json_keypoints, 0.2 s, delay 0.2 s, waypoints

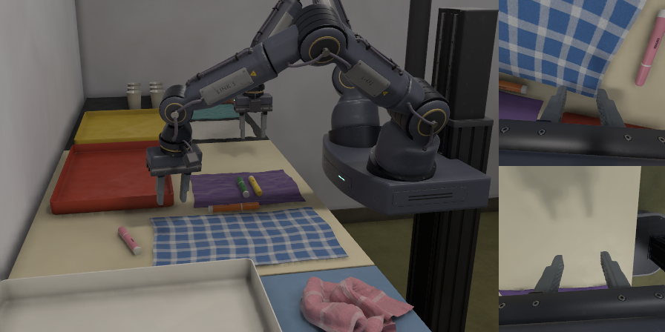R 340 -283 88, 0 0 -100, -100 3 0, 52. L 617 165 74, 8 -22 -97, 98 21 3, 42. Base. Camera 676 1340 528, -19 -93 -31, -98 20 0
{"right": {"points": [339.6, -283.0, 207.6, 375.3, -284.2, 87.6, 303.7, -282.4, 87.7]}, "left": {"points": [606.9, 191.5, 190.6, 646.9, 171.7, 75.0, 586.6, 158.5, 72.9]}, "base": [0.0, 0.0, 0.000]}

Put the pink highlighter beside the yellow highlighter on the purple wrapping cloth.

{"right": {"points": [339.2, -282.8, 207.6, 375.4, -284.2, 87.7, 303.7, -282.3, 87.5]}, "left": {"points": [676.0, 292.7, 175.7, 722.3, 248.7, 69.6, 663.2, 231.0, 69.0]}, "base": [0.0, -0.1, 0.001]}
